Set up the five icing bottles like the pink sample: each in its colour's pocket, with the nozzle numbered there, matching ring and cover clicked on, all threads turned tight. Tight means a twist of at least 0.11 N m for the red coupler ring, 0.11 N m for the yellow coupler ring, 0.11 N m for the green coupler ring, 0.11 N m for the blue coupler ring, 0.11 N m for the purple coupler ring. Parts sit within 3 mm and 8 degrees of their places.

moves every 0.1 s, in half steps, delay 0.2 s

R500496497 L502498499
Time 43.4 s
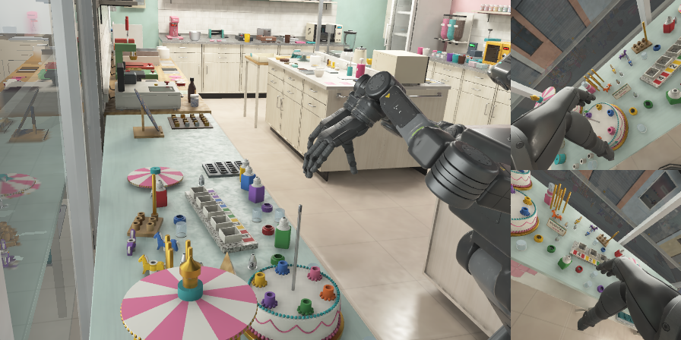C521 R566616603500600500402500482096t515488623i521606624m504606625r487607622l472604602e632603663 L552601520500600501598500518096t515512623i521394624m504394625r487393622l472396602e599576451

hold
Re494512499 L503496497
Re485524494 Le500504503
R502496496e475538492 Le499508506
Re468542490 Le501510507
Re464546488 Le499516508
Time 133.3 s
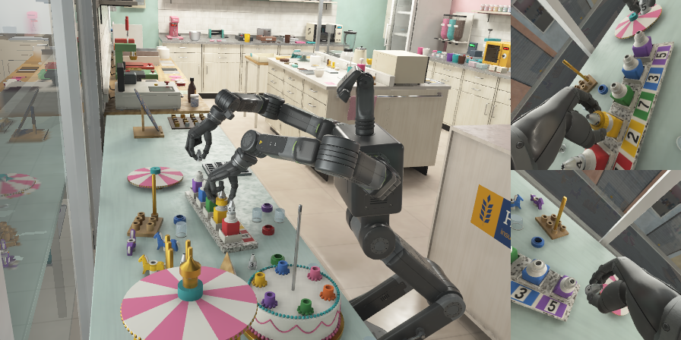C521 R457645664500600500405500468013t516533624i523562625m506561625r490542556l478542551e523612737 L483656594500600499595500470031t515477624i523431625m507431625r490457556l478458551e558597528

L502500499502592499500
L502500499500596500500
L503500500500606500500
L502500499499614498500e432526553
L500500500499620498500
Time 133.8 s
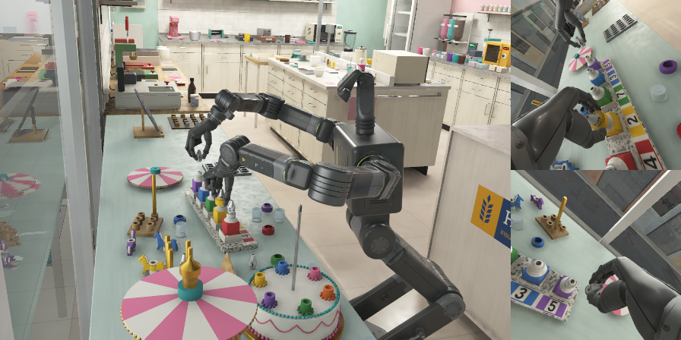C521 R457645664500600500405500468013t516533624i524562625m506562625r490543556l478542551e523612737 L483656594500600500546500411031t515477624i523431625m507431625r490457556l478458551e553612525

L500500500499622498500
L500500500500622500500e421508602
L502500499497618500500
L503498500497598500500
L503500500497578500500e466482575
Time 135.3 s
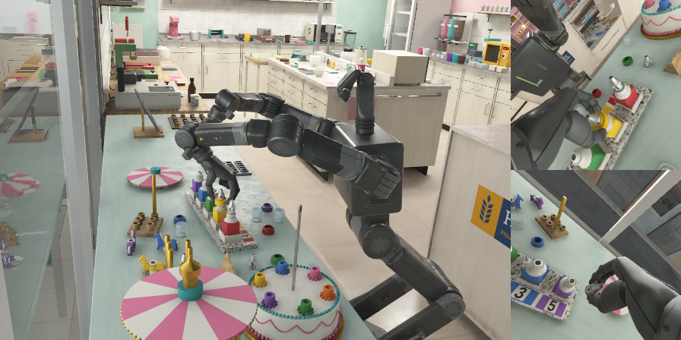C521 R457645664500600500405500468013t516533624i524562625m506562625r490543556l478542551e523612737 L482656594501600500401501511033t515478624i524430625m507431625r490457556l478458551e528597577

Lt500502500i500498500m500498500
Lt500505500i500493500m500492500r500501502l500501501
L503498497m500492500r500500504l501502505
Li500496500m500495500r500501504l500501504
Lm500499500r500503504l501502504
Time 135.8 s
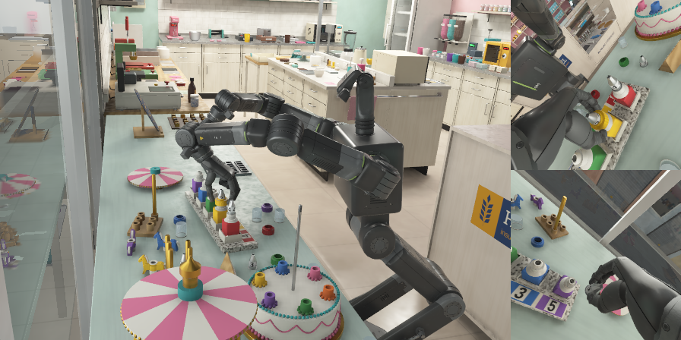C521 R457645664500600500405500468013t516533624i524562625m506562625r490543556l478542551e523612737 L482656594500600500401500515041t515481624i523426625m506425625r490457556l478458551e528597577

L503500500498470501500t500501500m500501500r500502504l501502503
L503500500498424501500r500501505l501501503e500530446
L503500497501388502500e504548398
Rt500516495i498491497 L503500495503376500500l500500501e519552373
L503498495500372500500r500500501l500500501e537548366
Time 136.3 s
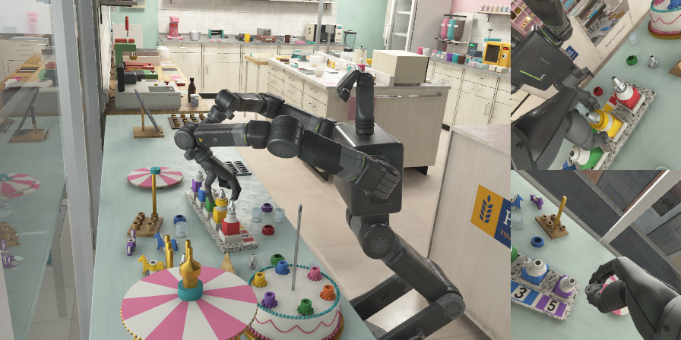C521 R457645664500600500405500468013t516533624i524562625m506562625r490543556l478542551e523612737 L482656595500600499400500493048t515484624i523422625m506421625r490460564l479462557e528599573

Re500498497 L504496499500372500500l500500501e550548368
L504494499501372502500
L503496500501372502500
Rt501517494m500491497 L503496500501374502500
L501498502501376502500
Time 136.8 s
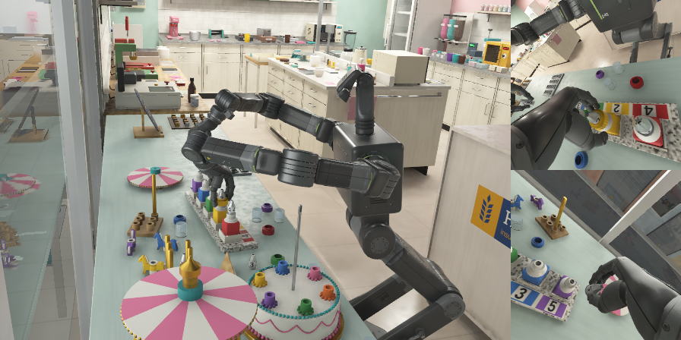C521 R457645664500600500405500468013t515533624i524561625m506562625r490543556l478542551e523612737 L482657594501600499458499409048t515485624i523422625m506421625r490460566l478461559e538609542

Rt501518494 L503498500503384503500e572454456
L503496503501398504500
L503496503500406503500
L503496503501412502500e533420525
L501498502501416502500
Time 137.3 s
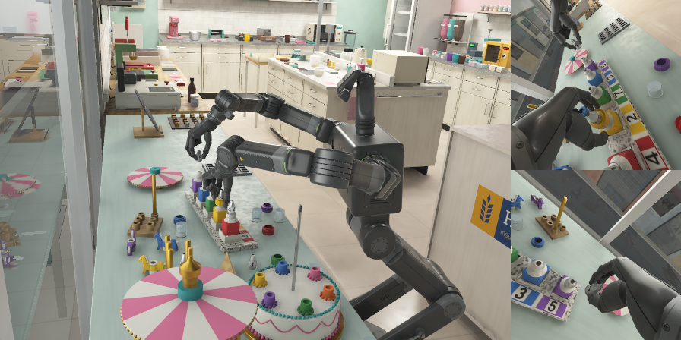C521 R457645664500600500405500468013t515533624i524561625m506562626r490543556l478542551e523612737 L482656594500600500554499416048t515485624i523422625m506421625r490460566l478461559e556601527

L503496500500420500500
L503496500500420500500e504428561
L504496502500418500500e488464546
L501498502500416500500e472496529
L498498501501406502500e449522524
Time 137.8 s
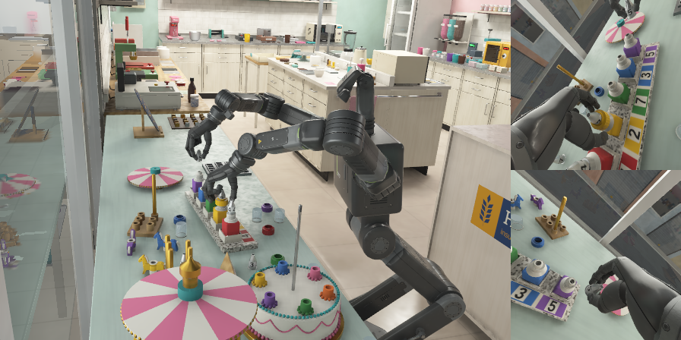C521 R457645664500600500405500468013t515533624i524561625m506562626r490543556l478542551e523612737 L483656594500600500596500471048t515485624i523422625m506421625r490460566l478461559e562581537

L500498500501390502500e430538532
L501498502501378502500e425526560
L501498502500372500500
L503498503499372498500
L504498502499372498500e442504602
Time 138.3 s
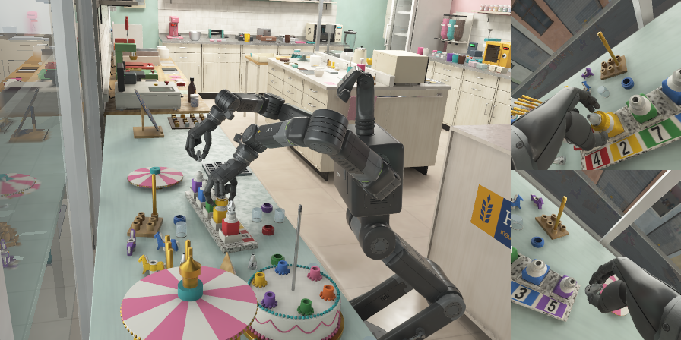C521 R457645664500600500405500468013t515533624i524561625m506562626r490543556l478542551e523612737 L482656594500600501585500553048t515485624i523422625m506421625r490460566l478461559e550584546

L504500502500374500500
L503498500500374500500
L503500500500376500500t500498500i500501500m500501500e458538563
Rt502517494i498491497m499491496 L502498499500376500500t500492499i500504500m500504499r500500499l501499499
L502498499500398500500t500495500i501505500m500505500r500500501l501500501
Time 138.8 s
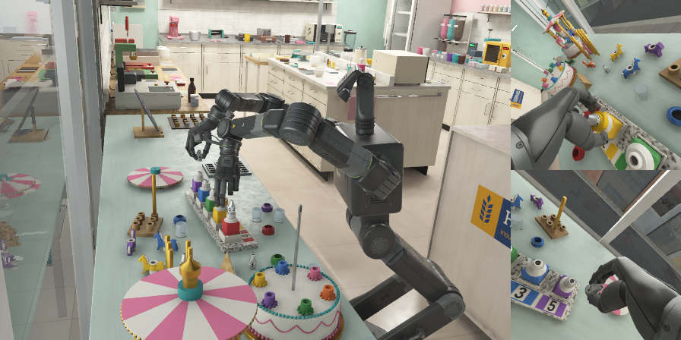C521 R457645664500600500405500468013t515533624i524561625m506562626r490543556l478542551e523612737 L482656594499600500492500600048t515485624i523422625m506421625r490460566l478461559e536587568

L503498497500438500500t500496500i501505500m500505500r500500501
L503498497500474500500t500498501i500505500m500504500l500500501
L504498499t500497500i500505500m500505500
Lt500497500i500505500m500505500r500500499
Lt500501500i500505500m500499500
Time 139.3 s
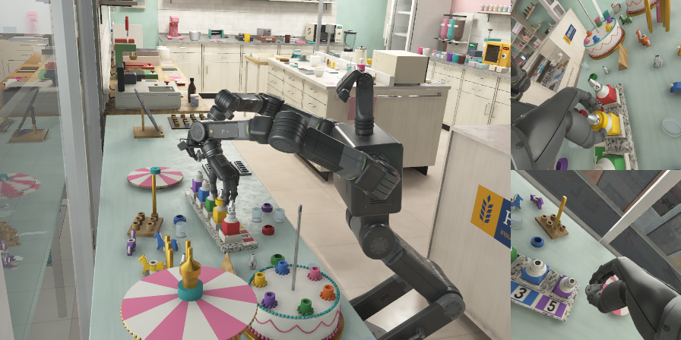C521 R457645664500600500405500468013t515533624i523561625m505561625r490543556l478542551e523612737 L482656594500600499429501570036t515478624i524428625m506427625r490460567l479461560e530594575

Lt500494499i499503499m500502499l500500499
L502500499501508502500t501486497i499505499m500506498r500500497l500500497
L502500499501546502500t501482496i499506498m500508498l501500497e510480497
L502500499500590500500t500487497m500506498r500500497
L503500497500616500500t500487497i499507498m499507498r500500497l501499497
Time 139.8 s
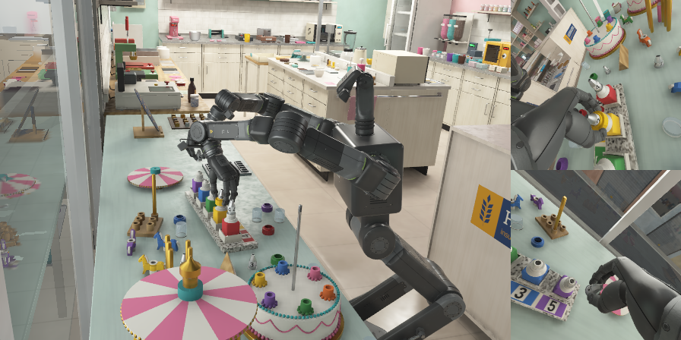C521 R457645664500600500405500468013t515533624i523561625m505561625r490543556l478542551e523612737 L482656594500600500430500571032t516477624i524431625m507429625r490460565l479461559e530594575

L503500497500620500500t500486497e538462448
L503500497500622500500t500484496i499508498m500508498r500500497l500500498
L503500497500622500500t501482495i499509498r500499497l500500498e545476426
L503500497500622500500t501481495m500509497l500500498
L503500497500624500500r500499497l500499498
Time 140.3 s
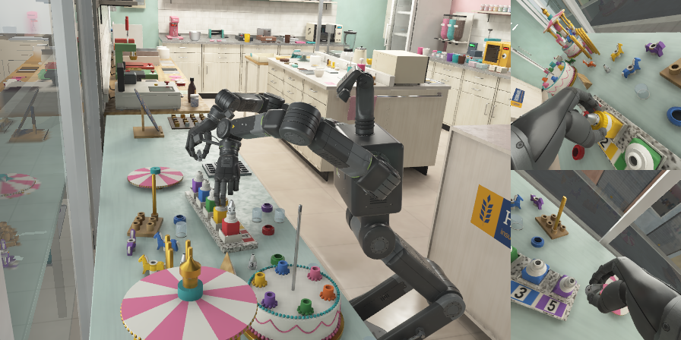C521 R457645664500600500405500468013t515533624i523561625m505561625r490543556l478542551e523612737 L482657594500600500512500599031t516477624i523431625m506430625r490460561l479460554e538585565

L500500497500622500500e553520397
L502500496502622499500
L502500496500614500500t500481495r500499499l500499499
L502502496500610500500e545552416
L500502497500600500500
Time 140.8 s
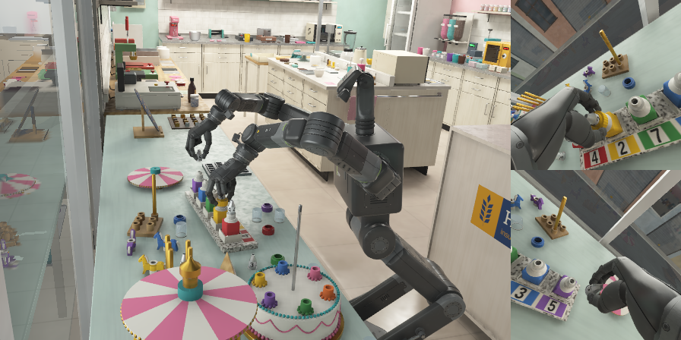C521 R457645664500600500405500468013t515533624i523561625m505561625r490543556l478542551e523612737 L483657594500600500592500539031t516477624i524432625m506430625r490459557l478459552e551587542

L500500497502592499500r499499499
L500502497502588499500
L499502496502588499500
L499502496502588499500
L499502496502588499500
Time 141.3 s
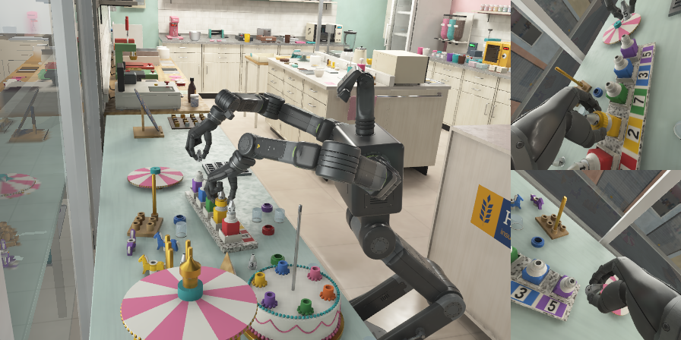C521 R457645664500600500405500468013t515533624i523561625m505561625r490543556l478542551e523612737 L483657594500600499590500455031t516477624i524432625m506430625r490457556l478458551e558600526

L500502497500594497500
L499502498500602497500
L499502498502610496500e430536550
Rt500517494 L502502499502618496500
L502502499500624497500e416518587
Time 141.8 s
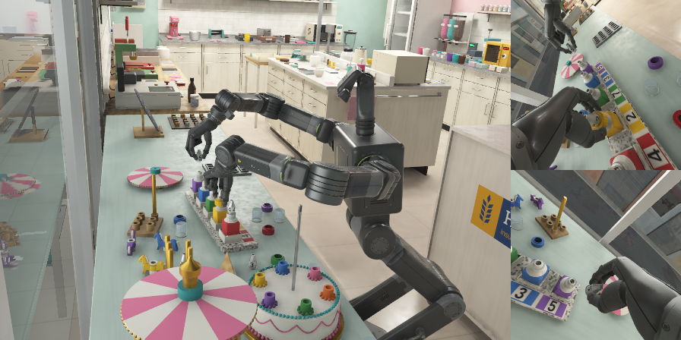C521 R457645664500600500405500468013t515533624i523561625m505561625r490543556l478542551e523612737 L483657594499600499532499405031t516476624i524431625m506430625r490457556l478458551e551613527

L501502502500624497500t499482495
L501502502500624497500e425504611
L501502502497622497500e435494616
L501502502497604497500e460458606
L501502502497582497500e481432593
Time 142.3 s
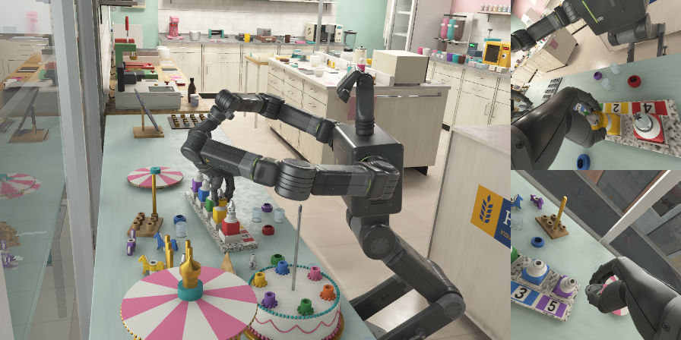C521 R457645664500600500405500468013t515533624i523561625m505561625r490543556l478542551e523612737 L482657594499600501435500424031t516477624i524431625m506430625r490457556l478458551e533617547

Re497500500 L502500499499568498500e493422586
L502500499500560500500t499485497i499507499m500507499e498432582
L500500500500544500500t500494499i500503499m500503499
L500498500500524500500t500501500i500499500m500500499e499480537
L502502499499510498500t500501500m500499500
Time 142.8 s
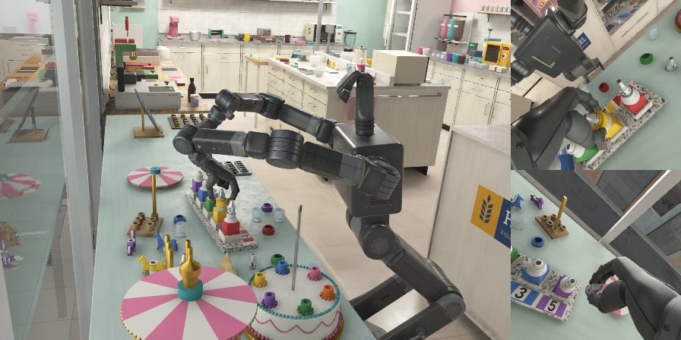C521 R457645664500600500405500468013t515533624i523561625m505561625r490543556l478542551e523612737 L483657594500600500401500486031t515476624i524431625m506430625r490457556l478458551e528603568

L502498499t500502500i500498500m500498500
Lt500502500i500498500m500498500
Lt500505500i500495500m500495500r500500501l500500501
Lt500506500i500493500m500495500r500500503l500501504
Lr500501503l500501503
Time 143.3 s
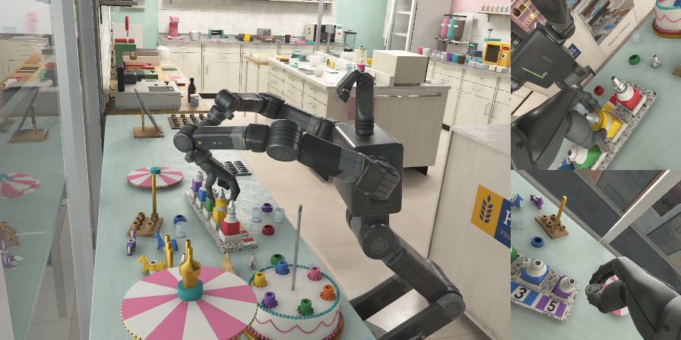C521 R457645664500600500405500468013t515533624i523561625m505561625r490543556l478542551e523612737 L482657594501600500400501498037t516479624i524428625m506427625r490457556l478458551e528600573

Lt499502500i500498500r500502506l501502505
L503498500r500501504l501500503
Lr500500504l500499503
Lr500500502l500500502
Lr500500502
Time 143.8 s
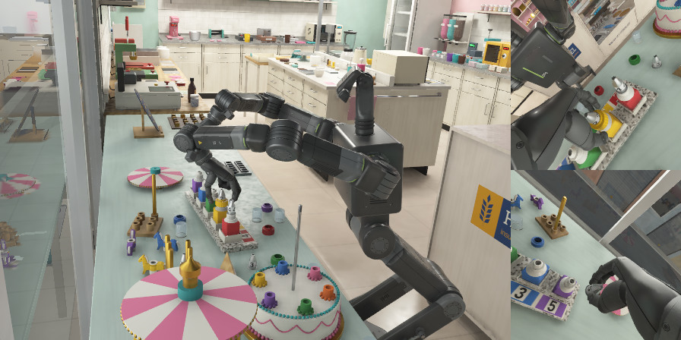C521 R457645664500600500405500468013t515533624i523561625m505561625r490543556l478542551e523612737 L482657594500600500400500498048t515484624i524422625m506422625r490459562l478460556e528600573

Lr500500502
Ll501500501
L503498500501480502500r500501501e498514481
L503498500501436502500l501501501e501530442
L503498497500398500500e512542405
L503498495500378500500e528538383
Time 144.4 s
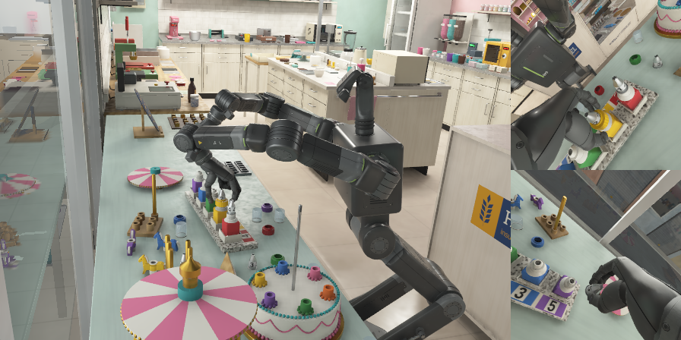C521 R457645664500600500405500468013t515533624i523561625m505561625r490543556l478542551e523612737 L482657595500600500400500494048t515484624i524422625m506422625r490459566l479460559e528600572

L505498496500376500500e545536375
Re497506497 L504498499501374502500e558538375
L503496500501374502500
L503494500501376502500
L503496500501378502500
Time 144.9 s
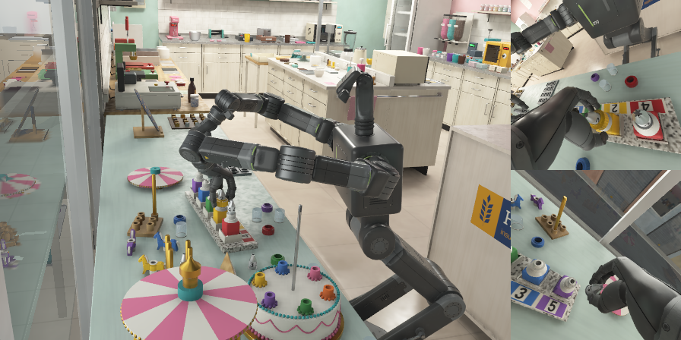C521 R457645664500600500405500468013t515533624i523561625m505561625r490543556l478542551e523612737 L483657594501600499448499415048t515484624i524422625m506422625r490460566l479461560e536609545

L501496502501382502500e575466443
Ri499490497m501490496 L501498502501388502500
L503498503501402502500e554434490
L504498502501410502500
L503496503500416503500
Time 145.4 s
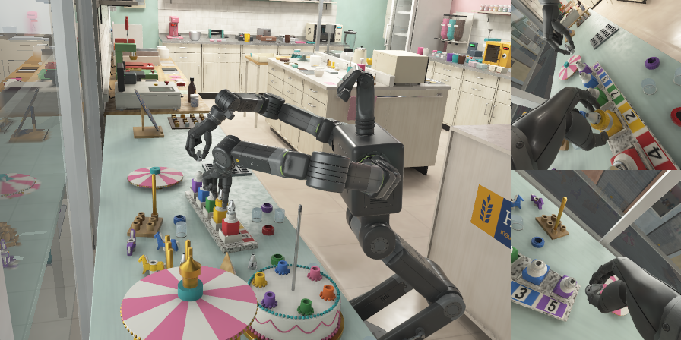C521 R457645664500600500405500468013t515533624i524561625m506561625r490543556l478542551e523612737 L482657594501600499545499411048t515484624i524422625m506422625r490460566l479461560e554604527

L501496502501418502500
Rt502517495m499491496 L503496500500422500500
L503498500500420500500e495452548
L501498502500414500500e476490530
L500498503500406500500e455520521
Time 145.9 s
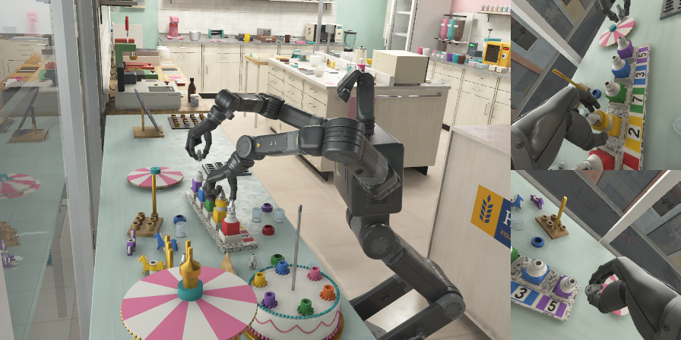C521 R457645664500600500405500468013t514533624i524560625m507561625r490543556l478542551e523612737 L483657594500600500593500463048t515484624i524422625m506422625r490460566l479461560e561584535

Rt503518494 L500496500500396500500e440526531
L501498502500386500500
L501498502498378501500
L503496503498376501500
L504498502500376500500
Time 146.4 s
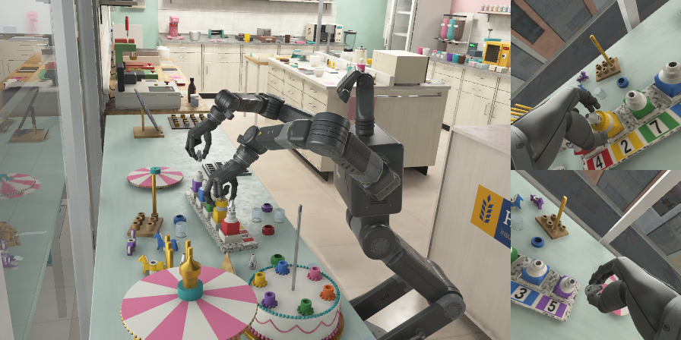C521 R457645664500600500405500468013t515533624i524560625m507561625r490543556l478542551e523612737 L483657594501600501590499543048t515484624i524422625m506422625r490460566l479461560e551585544

L503498500500376500500e447510593
L502500499500376500500
L503498500500376500500e455530574
L503500500502378499500t500498500i500501500
L503498500500380500500t501492500i499504500m500503500r500500499l500500499
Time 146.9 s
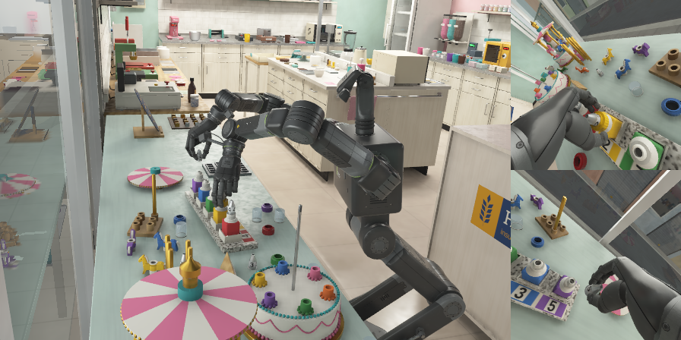C521 R457645664500600500405500468013t515533624i524560625m507561625r490543556l478542551e523612737 L482657594499600500507500600048t515484624i524422625m506422625r490460566l479461560e538585567

L502500499500404500500t500495500i500505500m500504500r500499500l500499500
L503498497500442500500t500496500i500505500m500504500r500500501
L503498497500478500500t499497500i500505500m500504500r500500501l500500501
Lt500497500i500505500m500504500
Lt500496500i500499500m500504500
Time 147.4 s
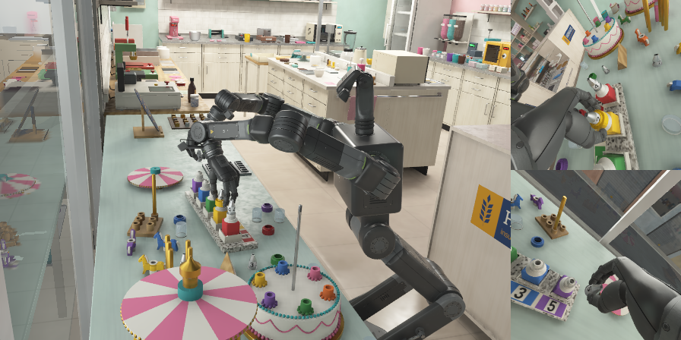C521 R457645664500600500405500468013t515533624i524560625m507561625r490543556l478542551e523612737 L482657594500600500428500570038t515479624i524427625m506425625r490460566l479461559e530594575

Lt500501500i500499500m500504500
Lt500497500i500503500m500501500
Lt501490498i499507499m500504499r500500497l501500498
Lt501489498i499507499l501500497
Lt501488497i499507498m500505498r500500497
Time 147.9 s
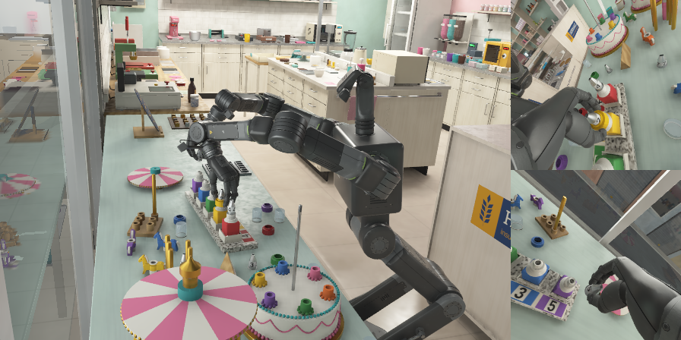C521 R457645664500600500405500468013t515533624i524560625m507561625r490543556l478542551e523612737 L483657594500600500427500568035t515478625i524428626m506429625r490460566l478461560e530594575

Lt501488497m500506498r500500497l501500497e499498508
Rt504518494 L502498499t501488497r500500497
L502498499t501487497r500500497l500500498
Lr500500497l500500498
Li499508498l500500498
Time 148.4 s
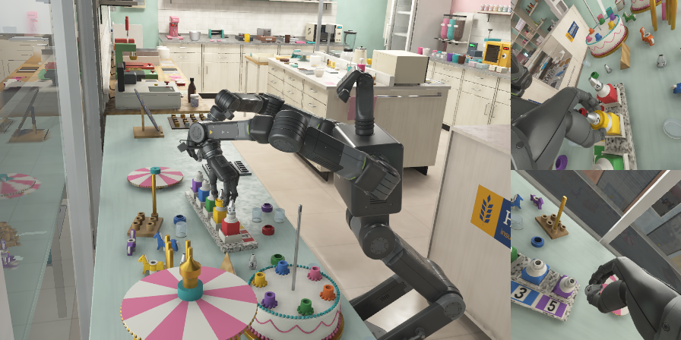C521 R457645664500600500405500468013t516533624i524560625m507561625r490543556l478542551e523612737 L483657594500600500427501568032t515476624i524430625m506429625r490460562l479461556e530594576

Rt501513496i498493497m499495498 L502498499500510500500r500499497l500499498
Rt500513496 L502500499500550500500i499507499l500499498
L503500497501594502500t501486497
Rm500495498 L503500497501618502500t501485497i499508499m500506498r500499499l500499499e535454464
L503500497500622500500t501483496i499509498m500507498
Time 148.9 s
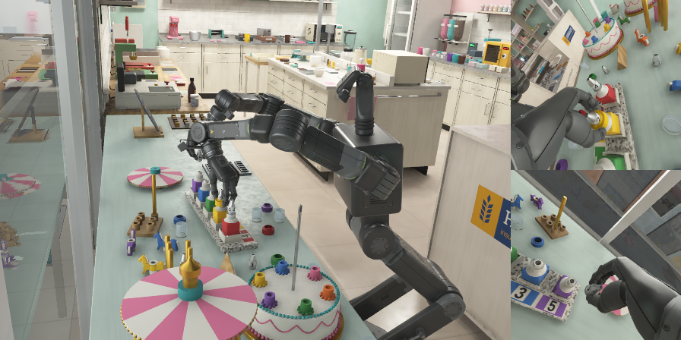C521 R457645664500600500405500468013t517532625i524561625m506561625r490543556l478542551e523612737 L482657594500600500436500577032t515476624i524430625m506429625r490460558l479460552e531593576

L500500497499620498500m500508498r500499499l500499499
L500502497500620500500r499499499e544478425
L500500497500622500500t501482496m500507498r499498499
L503502497500622500500
L503502497500622500500e553520394
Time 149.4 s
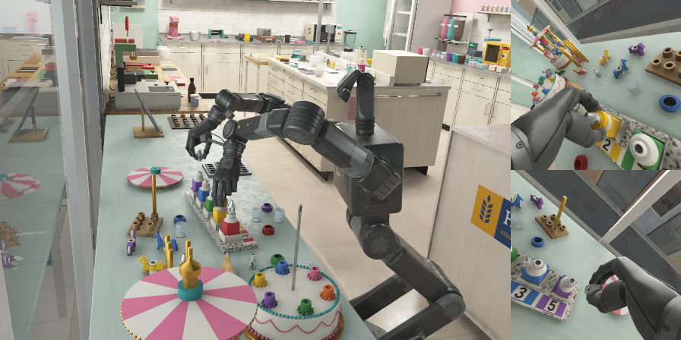C521 R457645664500600500405500468013t517532625i524561625m506561625r490543556l478542551e523612737 L482657594500600500532500595031t515476624i524430625m506430625r490458556l478459551e541584562

L502502499500620500500
L502502499500618500500e552544403
L500502497502612499500
Rt499513496 L500502497502604499500
L499502498500594500500e522552448
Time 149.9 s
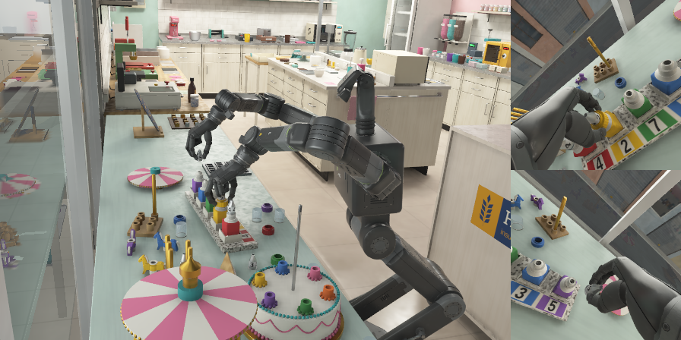C521 R457645664500600500405500468013t517532625i524561625m506561625r490543556l478542551e523612737 L483657594500600500598500520031t515476624i524430625m506430625r490457556l478458551e553588538

L499502498500588500500e505566459
L499502498502588499500e492578468
L500502497503590497500
L500502497502592499500
L500502500502596499500
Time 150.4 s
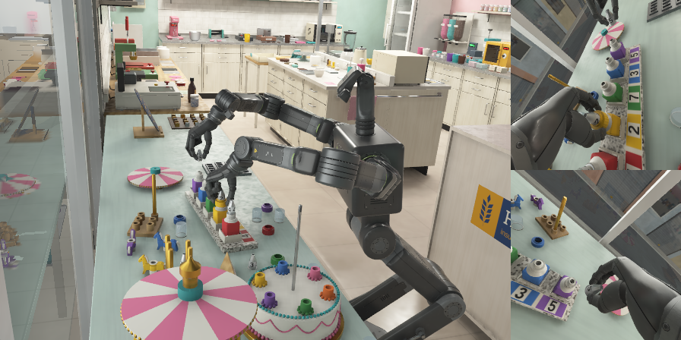C521 R457645664500600500405500468013t515532624i524561625m506561625r490543556l478542551e523612737 L483657594500600499581500441031t515476624i524430625m506430625r490457556l478458551e557604525

L500502500500602497500
L501502502500610497500e430532553
L501502502500618497500
L501502502500622497500
L501502502499624496500e422510603
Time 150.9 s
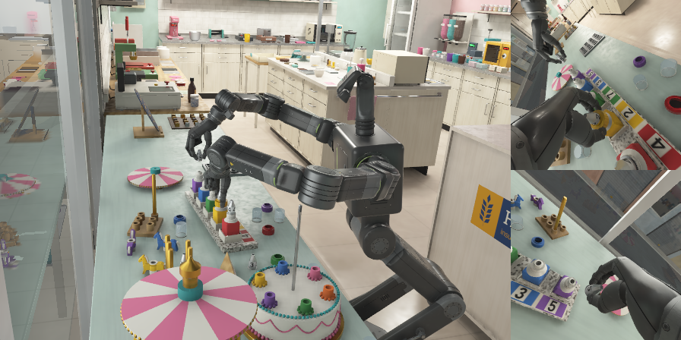C521 R457645664500600500405500468013t515532624i524561625m506561625r490543556l478542551e523612737 L482657594499600499510499401031t516476624i524430625m506430625r490457556l478458551e547616529

L501502502499624496500
L504502502497622497500e442482612
L504502502499600496500e463452600
L503500500499580498500i498511498e483426586
Re499500498 L502500499499566498500t497484495e492426584
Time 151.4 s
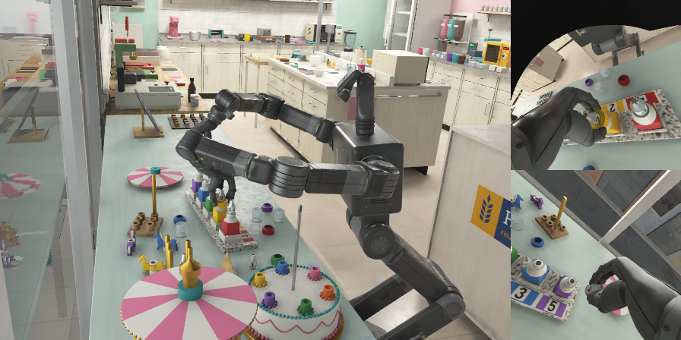C521 R457645664500600500405500468013t515532624i524561625m506561625r490543556l478542551e523612737 L482658594499600501420500441031t517475624i524429625m506430625r490457556l478458551e530617552

L503500497499562498500e498436582
L503498497499552498500t495484496e500452570
L502498496499532498500t492484495
L502498496500514500500t489484495
hold
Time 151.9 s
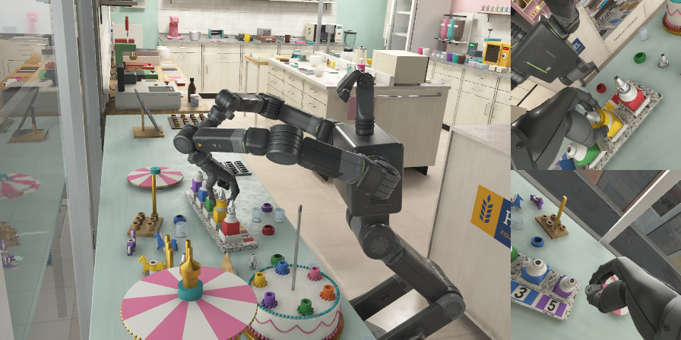C521 R457645664500600500405500468013t515532624i524561625m506561625r490543556l478542551e523613737 L482658595500600500400500494030t522475624i523429626m505430624r490457556l478458551e528601571

Lt488485496
Lt493487497i500510498
R503500482 Lt495494499i500504499m500503499
R506502456 L502496499t501500500i500499500m500499500
R507508440 Lt500501500
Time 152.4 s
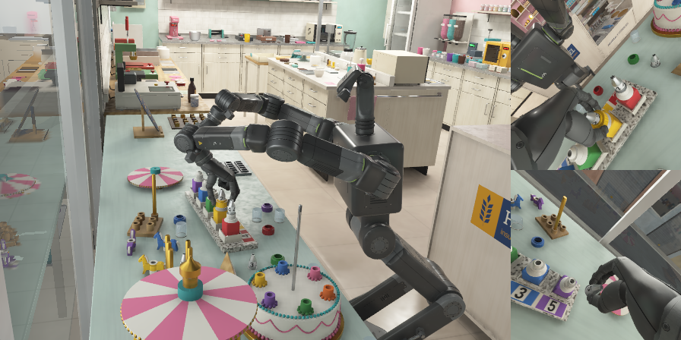C521 R457645664500600500405500468013t515532624i524561625m506561625r490543556l478542551e523612737 L483658594500600500400500499030t521475624i523429626m505430625r490457556l478458551e528600572

R507514442 L502496499t499502500i500498500m500499500
R506512464 L503476500500478500500t499502500i500498500m500498500e504492502
Re495496488 L503448500498446501500t499504500i500496500m500496500e510486484
L503424497498414501500t497508500i500493500m501492500r500502504l500501504e520488449
L508418494500398500500t496502500i500500499m501500500r500501504l500501503e528498415
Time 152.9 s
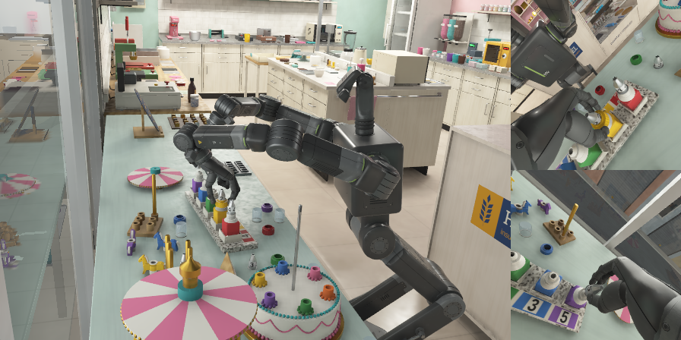C521 R458648653500600500405500468013t515532624i524561625m506561625r490543556l478542551e519613730 L482655594500600500400500490036t521477624i523426626m505427625r490457556l478458551e528599573

L513434479502388499500t495504500i500498499m501498500r500502506l501502506e543512379
L519458466503386500500t497501500i500501500m500501500r500500504l501500503e559522358
L523480455501386502500t498502500m500499500r500500503l500500503e574538351
L527488451501384502500t499499500m500501500r500501504l501501503e593536358
R503498500 L529496450500384500500t499497500
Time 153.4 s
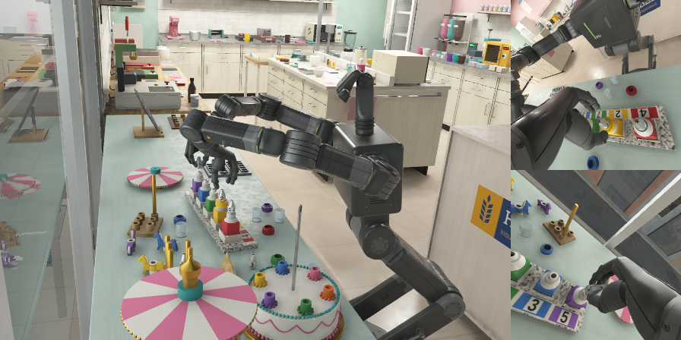C521 R458648653500600500405500468013t515532624i524561625m506561625r490543556l478542551e519612730 L484640590500600500445500416046t516483624i523422625m506423625r490459563l478460557e537599550

L530496449500384500500t499500500i501501500
L529498450500386500500t500498500m500501500
L529498450501386502500t500493499i500505499m500504499r500500499l500499499e612496438
L527498451501386502500t500498500i500503500m500503500r500499500l500499500e605490455
L529498453501388502500t500496500i500503500m500502500
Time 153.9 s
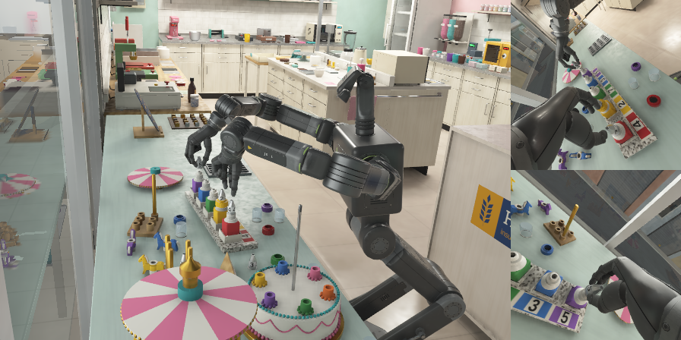C521 R458648653500600500405500468013t515532624i524561625m506561625r490543556l478542551e519612730 L491640577500600499540499408042t515481624i524424626m506424625r490460566l479461559e563604521

L528502456500392500500t500501501r500500501l500500501
Rt500513496i499494498 L526510456500394500500t500497500i500502500m500502500r500501500l500501500e543514483
L524518454500392500500t500501500i500501500m500501500e521520488
L523526452500388500500e501522492
L526536450500384500500i500499500
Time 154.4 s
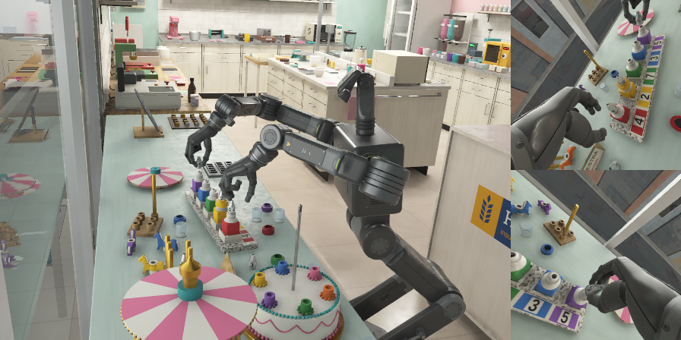C521 R458648653500600500405500468013t515532624i524561625m506561625r490543556l478542551e519612730 L497641565500600500597500477034t515477624i524428625m506428625r490460566l478461560e583603513

L528548449499382498500
L528554449499382498500
Rt500514496i498493498m500493498 L528554449499384498500e454478523
Rm500493497 L529556450499384498500e448480525
Rt501515495 L529554450497384497500e444486526
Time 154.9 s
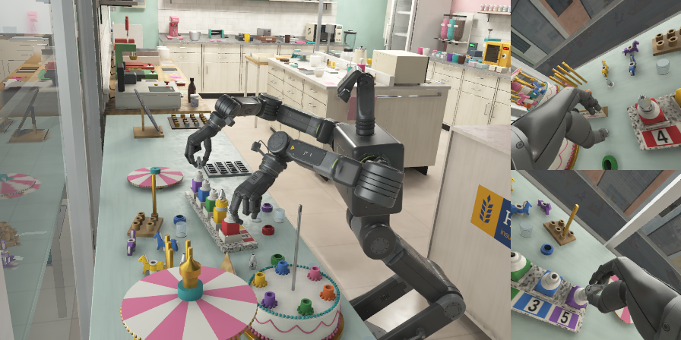C521 R458648653500600500405500468013t515533624i524561625m506561625r490543556l478542551e519612730 L503652552499600501573500568036t515478624i524427625m506428625r490460566l478461559e581605513

L524554457497400497500e448496522
Rt501516495 L519554469497426497500
Ri499492497 L512544483499458498500
Rm500492497 L508522494500482500500
Rt501516494 L504504499
